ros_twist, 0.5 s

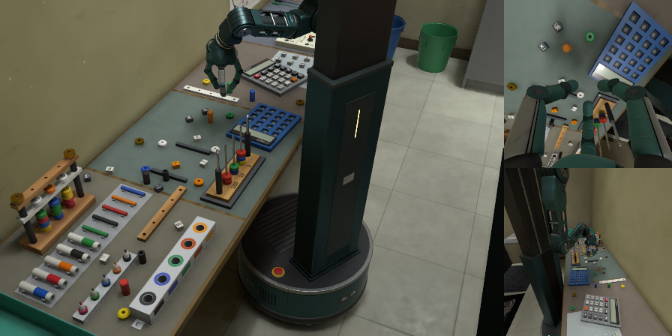R 159 249 170, 1 -3 -100, -92 -39 1, 36, tips 0 -26 152, 23 13 153, -23 13 153. Base. Camera -1043 999 1008, 63 -45 -63, -58 -82 0

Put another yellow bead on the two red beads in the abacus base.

twist: {linear: {x: 0.214, y: -0.077, z: -0.048}, angular: {x: 0.04, y: 0.01, z: -0.13}}
gripper: {position: 0.036}
thumb: {thumb_x: 0.000, thumb_y: 0.000, thumb_z: 0.000}
index: {index_x: 0.000, index_y: 0.000, index_z: 0.000}
middle: {middle_x: 0.000, middle_y: 0.000, middle_z: 0.000}
cmd_vel: {linear: {x: 0.000, y: 0.000}, angular: {z: 0.000}}
